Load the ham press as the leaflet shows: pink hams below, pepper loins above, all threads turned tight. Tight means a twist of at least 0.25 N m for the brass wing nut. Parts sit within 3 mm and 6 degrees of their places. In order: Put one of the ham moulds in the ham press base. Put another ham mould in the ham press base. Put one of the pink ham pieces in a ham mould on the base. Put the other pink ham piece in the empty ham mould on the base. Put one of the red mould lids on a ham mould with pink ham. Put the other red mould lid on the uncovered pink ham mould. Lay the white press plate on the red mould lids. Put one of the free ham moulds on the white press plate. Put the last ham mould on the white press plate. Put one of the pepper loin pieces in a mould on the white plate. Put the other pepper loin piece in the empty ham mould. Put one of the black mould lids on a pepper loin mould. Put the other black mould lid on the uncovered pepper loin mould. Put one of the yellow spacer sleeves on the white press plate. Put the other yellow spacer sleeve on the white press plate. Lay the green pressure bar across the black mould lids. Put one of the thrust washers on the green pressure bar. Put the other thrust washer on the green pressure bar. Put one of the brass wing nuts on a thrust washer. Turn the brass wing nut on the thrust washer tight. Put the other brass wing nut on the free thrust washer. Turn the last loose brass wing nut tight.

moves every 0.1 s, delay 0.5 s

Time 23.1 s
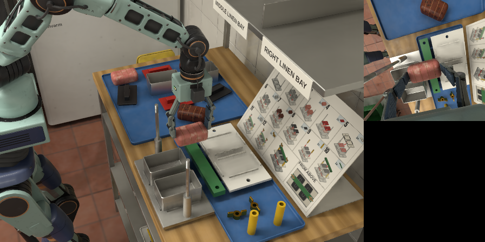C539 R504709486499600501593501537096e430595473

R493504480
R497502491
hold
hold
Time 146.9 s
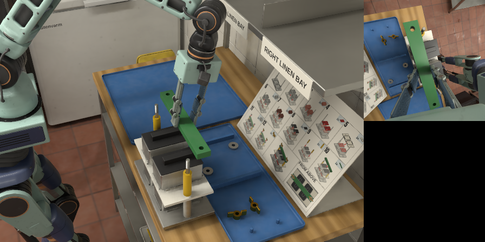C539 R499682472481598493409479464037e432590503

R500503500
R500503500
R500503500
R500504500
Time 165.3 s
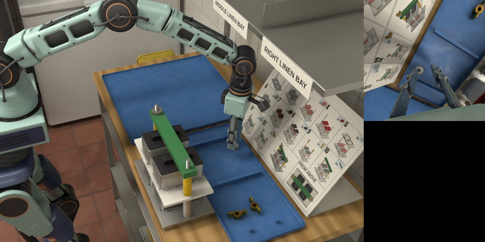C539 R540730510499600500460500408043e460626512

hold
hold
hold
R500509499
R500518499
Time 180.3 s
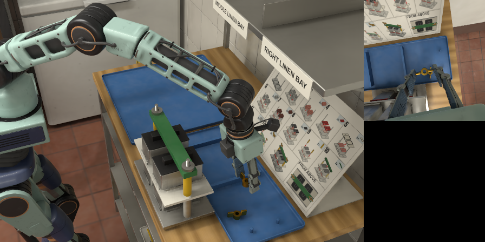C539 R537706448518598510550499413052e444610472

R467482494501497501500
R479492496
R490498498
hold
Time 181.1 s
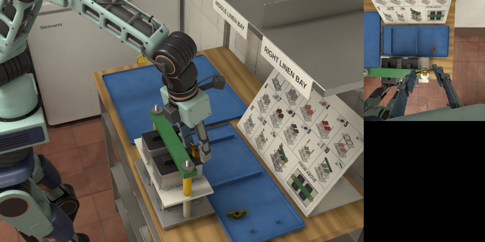C539 R506680443517598513562500422052e420588474

hold
R496500498
R492500496500499500500
R491501495
R492502497
R496502499
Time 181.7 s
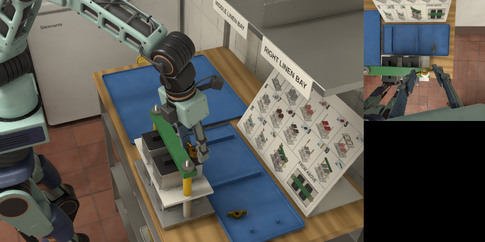C539 R506680442516598513562500422052e420588474

R498503499
R500504499
R500504500
R500504500
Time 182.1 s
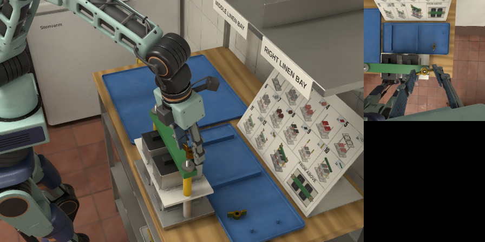C539 R503680441516598513563500422052e418587474

R500504500
R500503500
hold
R500500500
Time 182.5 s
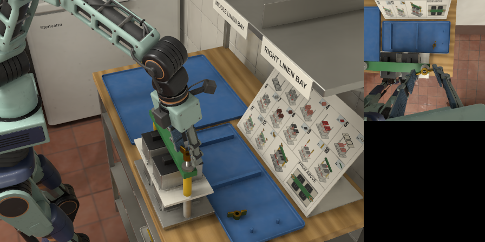C539 R502681440516598513563500422052e419587474

hold
R500500500
R500503500
R500505500
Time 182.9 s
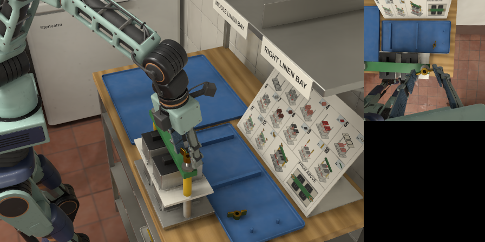C539 R502683440516598513563500422052e419588474

R500506500
R500505500500500500511
hold
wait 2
R502500502
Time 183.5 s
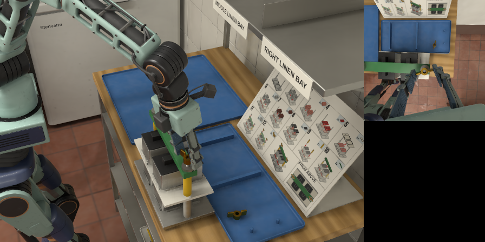C539 R502684440516598513563500422052e419588473

R511501509496500504500
R519501515493500509500
R518501514491500511500
R510501507491500510500
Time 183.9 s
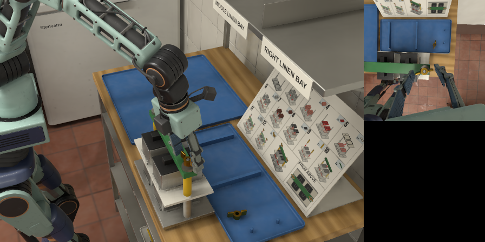C539 R502685440516598513563500422064e419588473

R503499502495500506500
R501499501498500502500
hold
R500500500500500500460
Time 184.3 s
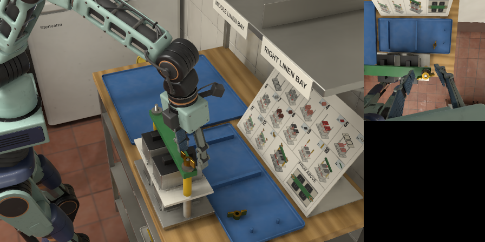C539 R507686445508600506563500422064e427592477

R500500500500500500460
R500500500500500500460
R500500500
hold
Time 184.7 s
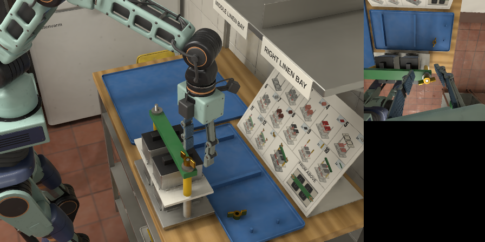C539 R509686446500600499563500422064e431594479

hold
R500500500500500500460
R500500500500500500460
R500500500500500500460
hold
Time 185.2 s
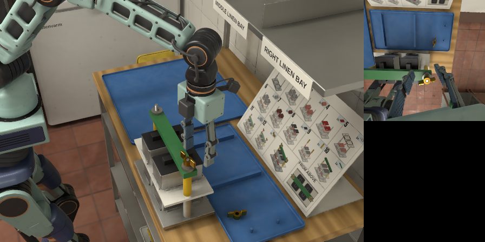C539 R509686446500600499563500422064e431594479

hold
hold
hold
hold
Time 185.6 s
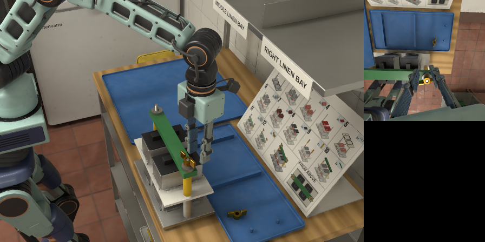C539 R509686446500600499563500422013e431594479

R504501486501497500500
R506501472501494500500
R495502468500494500500
R480501475500494500500
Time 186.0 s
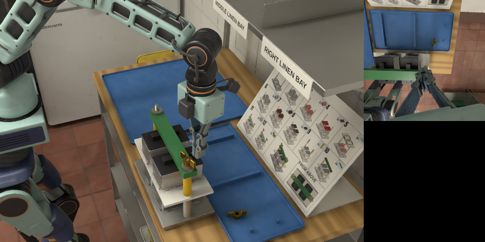C539 R509686446500600499563500422000e431594479

R470499489500494500500
R468500503500494500500
R472500518499493500500
R479500527499493500500
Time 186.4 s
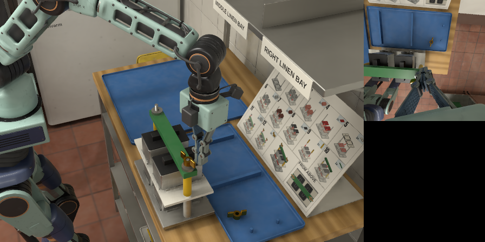C539 R510686437500600500568500426000e433597474

R496499531500494501500
R514500529501494501500
R528501520501494501500
R533501508501494500500
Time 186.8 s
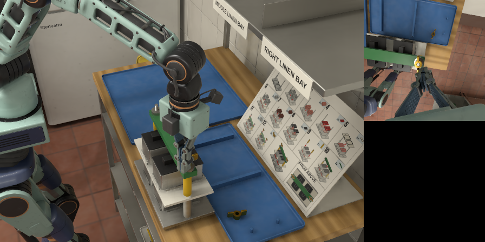C539 R497686437500600500574499433000e423589476

R532501492500494500500
R527501479500494499500
R511500471500494499500
R493500468500494500500
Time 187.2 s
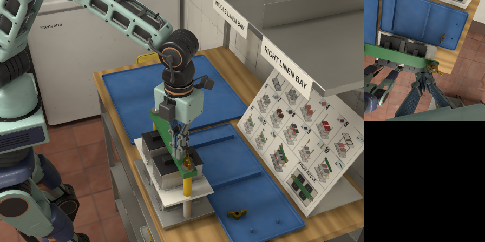C539 R500686448500600500580500440000e424588480

R478500474500494500500
R470500484500494500500
R468500500500494499500
R470500514500494500500
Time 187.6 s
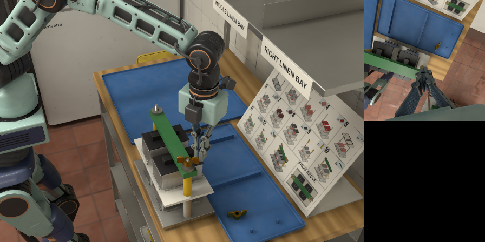C539 R511686441500600500585500448000e432597475

R482500526500493501500
R500500532500493500500
R515500531500494500500
R524500525500494501500
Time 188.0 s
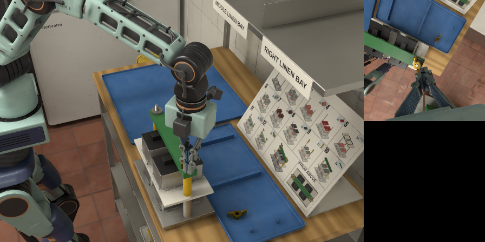C539 R500686434500600500590500456000e425592473

R532500510500494501500
R534502494500494500500
R523502478500494499500
R509500469500494499500
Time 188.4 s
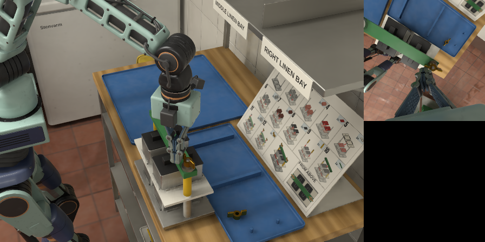C539 R497686446500600500594500465000e421587478

R494499466500494500500
R483500470500494500500
R472501484500494500500
R467500500500494499500
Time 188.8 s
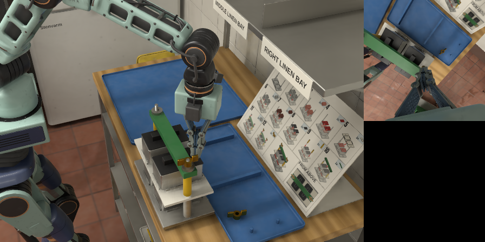C539 R510687445500600500597500474000e430595475

R473499517500494499500
R482499528500494500500
R497500533500493501500
R509501533500493501500
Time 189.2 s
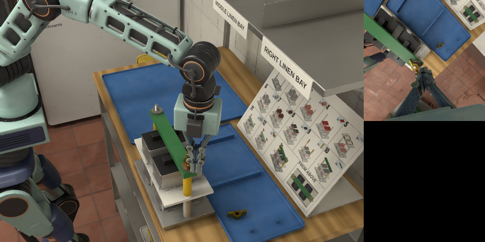C539 R504687433499600500599501483000e427595470

R523501523500494501500
R532501508501494500500
R531501491501494500500
R525501479500494500500
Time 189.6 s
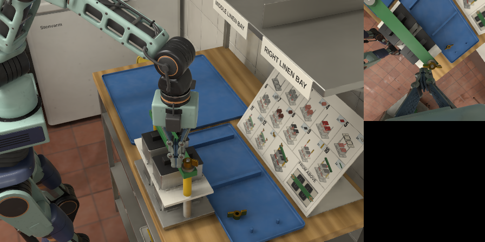C539 R496687443500600500600499492000e420587476

R513500469500494500500
R499500466500494499500
R483500473500494499500
R471500486500494499500
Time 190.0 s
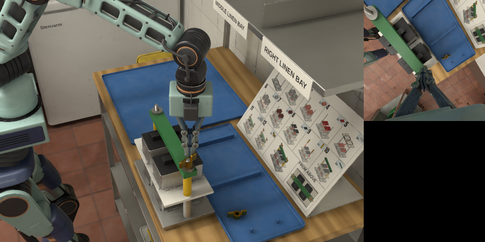C539 R508687446499600500600501503000e427593475

R467500501499494500500
R469500513499494500500
R480499525500493500500
R492500532501494501500
